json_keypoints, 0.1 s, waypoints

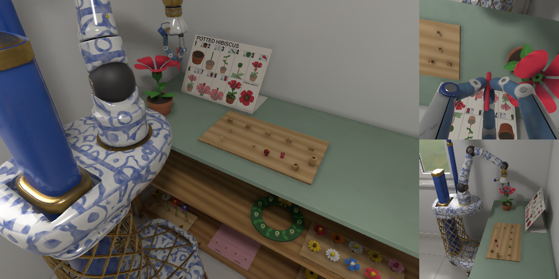R 447 100 294, -1 -3 -100, 35 94 -3, 6, tips 0 -13 146, 9 5 146, -9 5 147. Camera -336 -548 669, 67 43 -61, 54 -84 0
{"arm": {"points": [448.0, 103.4, 414.2, 442.5, 87.5, 294.7, 451.8, 112.2, 293.9], "thumb": [0.0, -12.7, 146.2], "index": [8.7, 4.9, 146.3], "middle": [-9.4, 5.4, 146.5]}}

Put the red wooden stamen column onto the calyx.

{"arm": {"points": [454.9, 178.1, 424.8, 449.9, 166.0, 305.1, 457.2, 184.6, 304.6], "thumb": [0.0, -10.5, 144.9], "index": [4.2, 3.2, 144.4], "middle": [-5.5, 3.0, 143.7]}}
